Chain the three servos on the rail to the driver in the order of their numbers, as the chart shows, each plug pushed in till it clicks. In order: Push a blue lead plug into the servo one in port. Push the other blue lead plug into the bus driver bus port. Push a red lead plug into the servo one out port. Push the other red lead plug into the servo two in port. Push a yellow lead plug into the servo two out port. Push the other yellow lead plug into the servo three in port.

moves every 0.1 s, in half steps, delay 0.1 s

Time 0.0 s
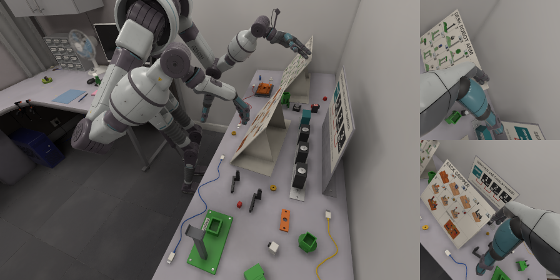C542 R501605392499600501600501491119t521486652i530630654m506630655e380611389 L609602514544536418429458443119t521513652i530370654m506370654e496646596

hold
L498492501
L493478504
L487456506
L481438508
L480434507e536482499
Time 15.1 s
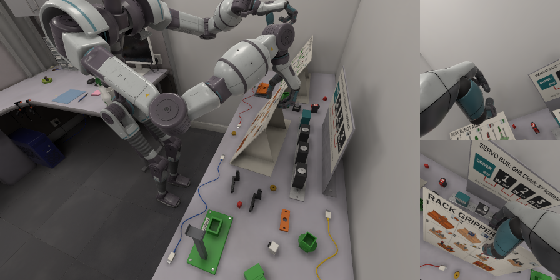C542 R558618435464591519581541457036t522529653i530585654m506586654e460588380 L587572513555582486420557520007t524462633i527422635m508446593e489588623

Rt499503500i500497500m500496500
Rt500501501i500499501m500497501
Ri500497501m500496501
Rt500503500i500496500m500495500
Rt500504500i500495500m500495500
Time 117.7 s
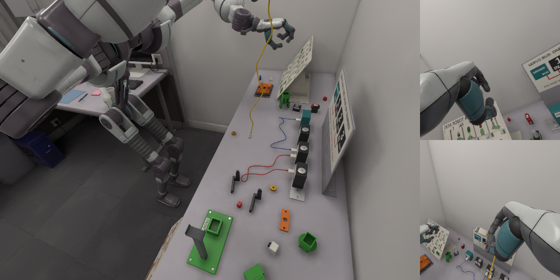C542 R536522407526583549597476490000t524548633i528566635m509554586e407536329 L587590513556582486421557520008t524462633i526422635m508446593e494531630

R486510620499488510500e549470521
R487510622499488510500e553470523
R490510622501488509500e559476526
R490510622501488509500e566472534
R491510621501488509500e567474535
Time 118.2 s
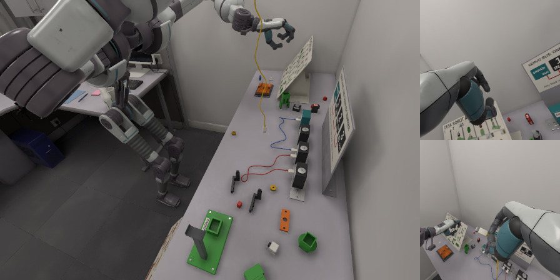C542 R532525437514585551599484499000t524548633i528566635m509554586e420529335 L587590513556582486421557520008t524462633i526422635m508446593e494532630

R491510621501488509500e570476539
R491514621502488511500e569476542
R497518618501488509500e569476546
R502520612503490508500e569480549
R507524590502492506500e560490543
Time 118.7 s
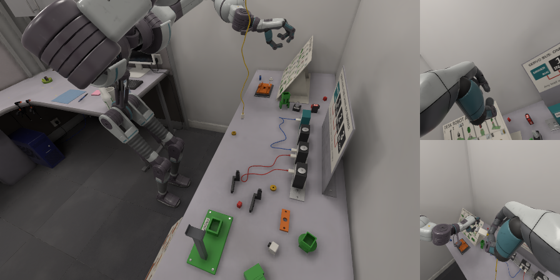C542 R529528467502585552599492509000t524548633i528566635m509554586e437523345 L587590513556582486421557520008t524462633i526422635m508446593e494531630

R510524572500494504500e549494536
R514524555501494502500e541498531
R516528551501496502500m500500499
R518530550501496502500m500500498
R519534552500496504500m500500497
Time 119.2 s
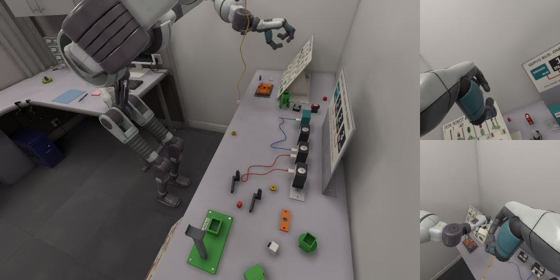C542 R532534484496585552599496514000t524548633i528566635m509554585e450521355 L587590513556582486421557520008t524462633i526422635m508446593e494532631

R522536550m500501497
R521538544499498503500
R513542532e521510515
R507542515500498500500m500500499e509512504
R502544499
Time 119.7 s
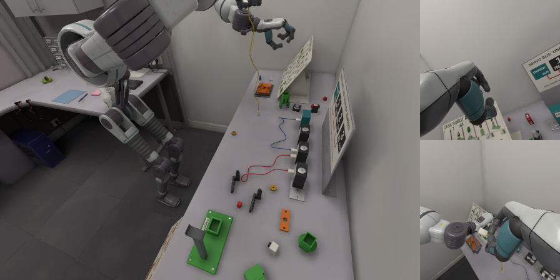C542 R536544495492585552599499517000t524548633i528566635m509555582e459524362 L587590513556582486421557520008t524462633i526422635m508446593e494532631

R502548489
R504554476
R506558468500502500500
R503562456498506501500e476526470
R499562446497514502500
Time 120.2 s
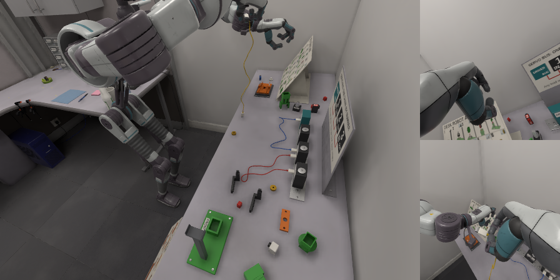C542 R537557490493585552599499516000t524548633i528566635m509555581e458531359 L587590513556582486421557520008t524462633i526422635m508446593e494532631

R495564425491526501500
R490568409488536503500
R488566399483542503500e450496463
R488566399483544503500m500500501e455492469
R489566400482546505500e463494476
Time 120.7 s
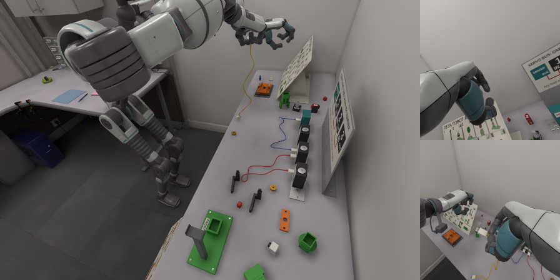C542 R536574469504589545599501490000t524548633i528566635m509555581e448534349 L587590513556582486421557520008t524462633i526422635m508446593e494532631

R489570400483546506500m500499502e471502480
R492568401483546506500m500499502e476500484
R494568404484544505500m500500503
R493570407485546507500m500500502
R496568411485546507500m500500502e501510497
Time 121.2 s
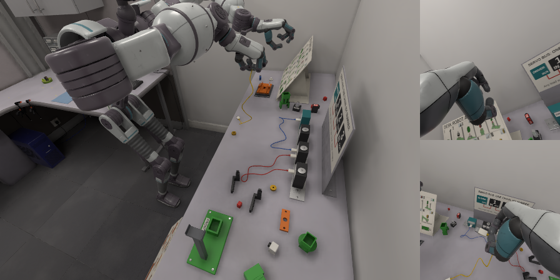C542 R534591444514594530588502453000t524548633i528566635m509555584e440535343 L587590513556582486421557520008t524462633i526422635m508446593e494532631

R497572412486546509500e506508501
R497572417488546510500
R499572420490548511500
R502572421490548511500
R503576422491546513500e524526511
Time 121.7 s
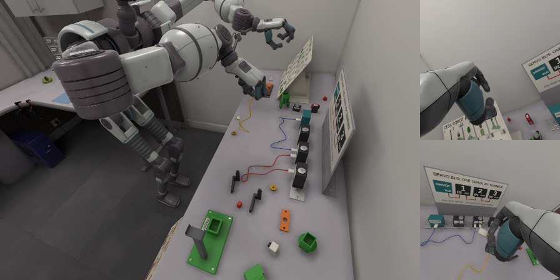C542 R533609422516597516563502422000t524548633i528566635m509554586e440540342 L587590513556582486421557520008t524462633i526422635m508446593e494532631

R502576425493546511500e525526513
R503572427493548511500e524526511
R502576428495548510500e524534511
R503572427495546510500e521534510
R503578427495546510500e526538515
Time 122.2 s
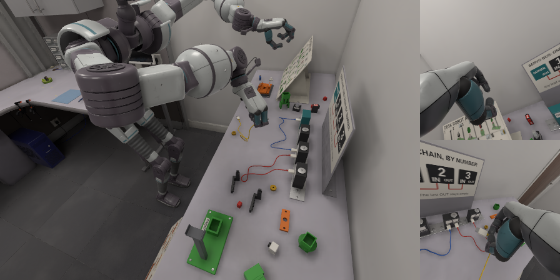C542 R534628403511599506527503404000t524548633i528566635m509554586e444547344 L587590513556582486421557520008t524462633i526422635m508446593e494531631

R506574427495546510500
R506580430496546512500
R510578434499544510500
R513580442502542506500e522546517
R515576453505534504500e520542516
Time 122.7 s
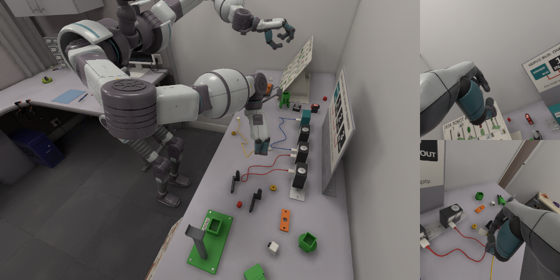C542 R535647386503600502489502401000t524548633i528566635m509554586e449558347 L587590513556582486421557520008t524462633i526422635m508446593e494532631

R515564467506526501500e516536514
R510538482503516501500
R503514493
R500500500
hold
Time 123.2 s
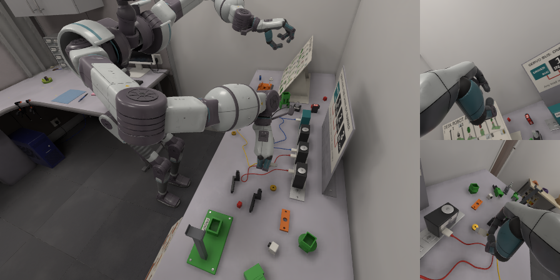C542 R537658380501600504472504404000t524548633i528566635m509554586e452566349 L587590513556582486421557520008t524462633i526422635m508446593e494532631

Rm500500498
R507514496503504498500m500500497
R515540490508510497500
R522560486512516497500m500501498
R528566485511518495500
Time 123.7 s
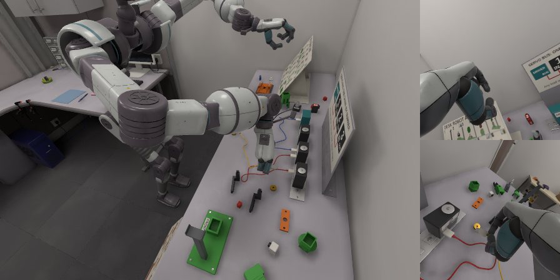C542 R539663379502600507468507405000t524548633i528566635m509554583e452568350 L587590513556582486421557520008t524462633i526422635m508446593e494532631

R533550484510514496500e512530516
R533530484507508496500m500500501e517514515
R530508488m500499502
R522502491
R515500493m500500502
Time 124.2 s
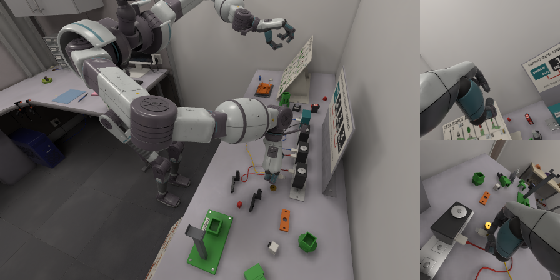C542 R547672376505599513460514409000t524548633i528566635m509555584e455575353 L587590513556582486421557520008t524462633i526422635m508446593e494531630

Rm500500501
Rm500500499
Rm500500498
Rm500500497
hold
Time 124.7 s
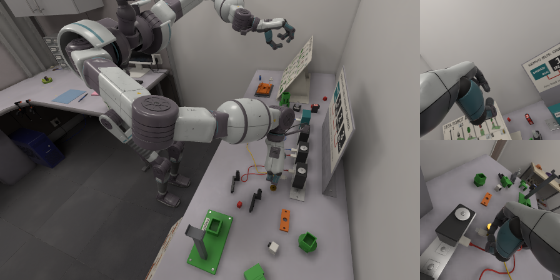C542 R548672375506599513461514409000t524548633i528566635m509555583e456575354 L587590513556582486421557520008t524462633i526422635m508446593e494532631

hold
R507500500493502500500
R513498501483504499500
R517498504479506497500
R514500500479506497500
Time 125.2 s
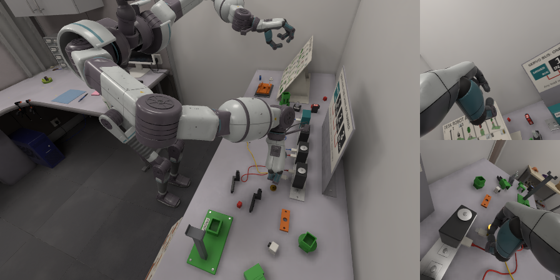C542 R549672375507600506459508409000t524548633i528566635m509555582e458575356 L587590513556582486421557520008t524462633i526422635m508446593e494532631

R514500500482504497500
R512500497486504500500
R512500497m500501500
R511500495
R511500495
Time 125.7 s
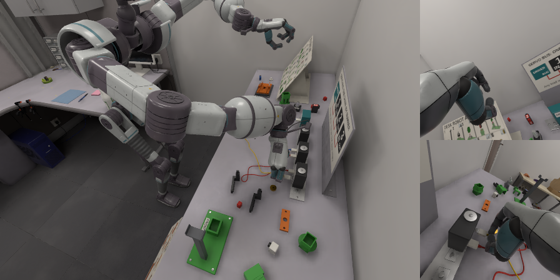C542 R553672374508600494456498410000t524548633i528566635m509555582e464576361 L587590513556582486421557520008t524462633i526422635m508446593e494531631

R511500495
R511500495
R513500494
R516500495t501504498i501496498
R516500495t502505498
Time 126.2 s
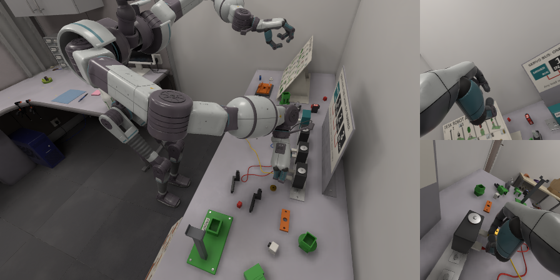C542 R555672373508600494456498410000t523547633i528566635m509555582e465576363 L587590513556582486421557520008t524462633i526422635m508446593e494532631

Rt502506497i501495497e506494506
Ri501494497
Rt502507497i501493497
Rt502507496m500500499
Rt502508496i501492496
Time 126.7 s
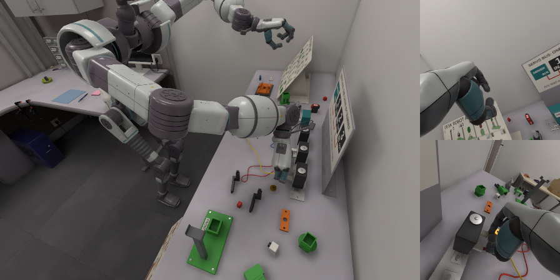C542 R556672373508599494456498410000t523548634i528567636m509555582e465576363 L587590513556582486421558520008t524462633i526422635m508446593e494532631

R511502495
R514502496i502491495m500500498
R516502495
hold
hold
R503502498
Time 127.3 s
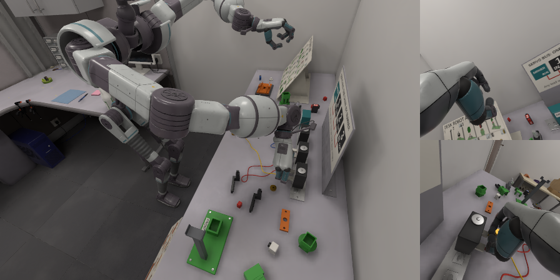C542 R557672373508599494456498410000t523548634i528566635m509555579e466576364 L587590513556582486421558520008t524462633i526422635m508446593e494532631

R500502500
Rt501505497i500495497m500500503
Rt501499498i499503499m500499508
Rt501494500i499508500m500500510
Rt501493500i499509501m500499505
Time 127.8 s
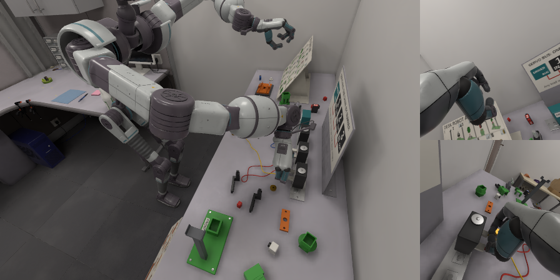C542 R557672373508599494456498410000t523548633i528566635m509555582e466576364 L587590513556582486421557520008t524462633i526422635m508446593e494532631

Ri499509501m500500503
Rt500498500i499503500m500500505
Rt500499500m500500505
Ri500499500
R499500498502500499500i500499500
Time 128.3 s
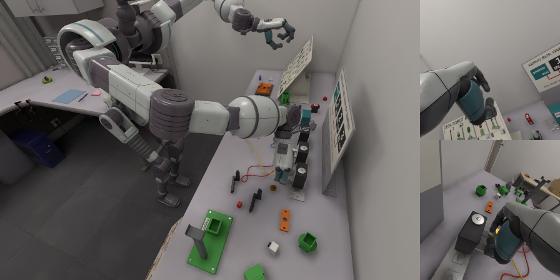C542 R557672373508600494456498410004t524541633i526576635m509554592e466576364 L587590513556582486421557520008t524462633i526422635m508446593e494532631

R499500498503498498500
R498500497505498497500
R498500497508500497500
R498500497506500498500
hold
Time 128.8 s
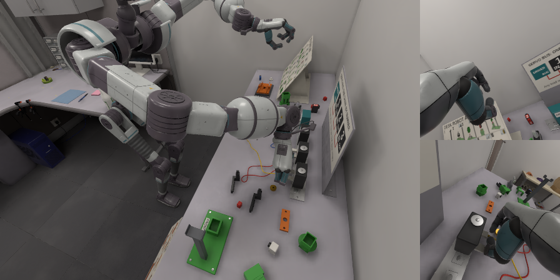C542 R556672372510599498457502410004t524541633i527575635m509554593e464576362 L587590513556582486421557520008t524462633i526422635m508446593e494532631

hold
hold
R500488500
R498474501
R490450504e490468485
R480432510e483456477
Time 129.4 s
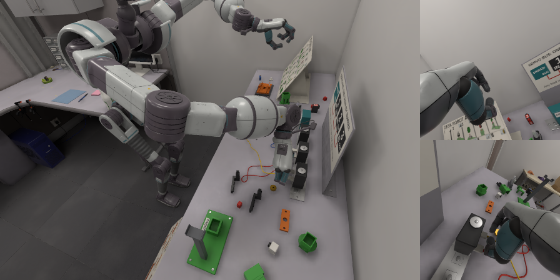C542 R556670372510599499457503410004t524541633i527575635m509554593e463575360 L587590513556582486421557520008t524462633i526422635m508446593e494532631

R464416522499496498500e475448468
R452416537497490499500t500498500i500502500
R450434553492480498500i500503500
R461456565489470498500t500498500
R473478574488462496500e498476497
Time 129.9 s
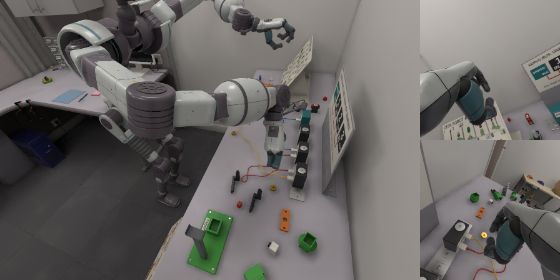C542 R548651379512599497463502407006t524540633i527577635m509554593e457564353 L587590513556582486421557520008t524462633i526422635m508446593e494532631

R481488571487462494500t500499500e504478502
R483494570487462494500e505482504
R483496567487462494500e506486506
R483496567488462496500e510486508
R483496567488462496500e511488510
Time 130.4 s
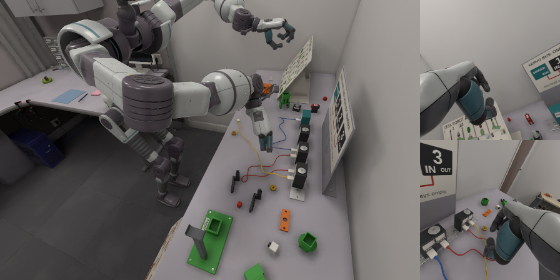C542 R542648396520598490495491401008t524538633i527578635m509554593e457559353 L587590513556582486421557520008t524462633i526422635m508446593e494531631

R483496567487462494500e511488510
R483494567487462494500e512486511
R482500568489462498500e516486514
R483500567490460499500e516482514
R483500567490460499500
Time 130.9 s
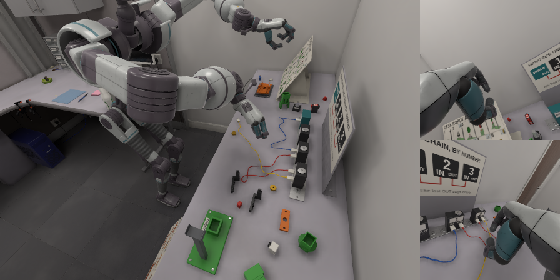C542 R538646412527595488527480406008t524538633i527578635m509554593e460556356 L587590513556582486421557520008t524462633i526422635m508446593e494531630

R485498566491460501500
R484502569494460502500e512488516
R485502566495460503500e512482516
R485504566493460504500e513478513
R485506566494460506500e513482513
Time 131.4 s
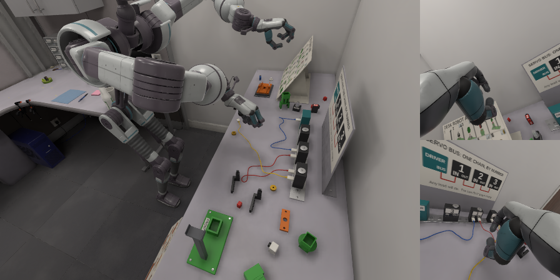C542 R535646429531595491557474422008t524538633i527578635m509554593e464551361 L587590513556582486421558520008t524462633i526422635m508446593e494531631

R486504568495460508500e513482518
R487504565496462509500e511482514
R486508563496462512500e511482514
R486510563497462514500e510482512
R487508565497462514500e511480514
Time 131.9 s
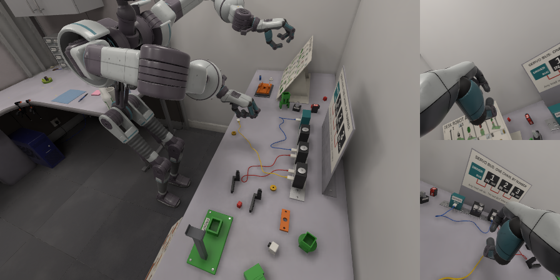C542 R531648446526596496581476447008t524538633i527578635m509554593e468547365 L587590513556582486421557520008t524462633i526422635m508446593e494532631

R487510565498462515500e513482520
R490512566498460515500e514484522
R490512563498462515500e515484524
R488520564498462515500e518488524
R488522564500462514500e519488530
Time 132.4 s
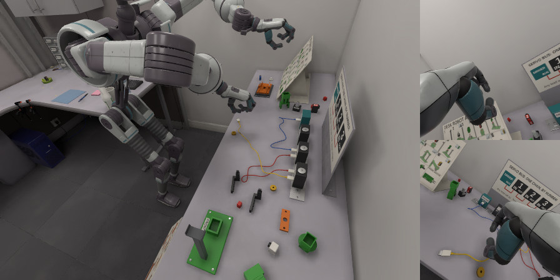C542 R527651462515599499596486478008t524538633i527578635m509554593e472543371 L587590513556582486421557520008t524462633i526422635m508446593e494531630

R489532561500464514500
R489540554499468513500
R492554540499476510500
R497562525500484507500e519538523
R499570513500492504500e515548512
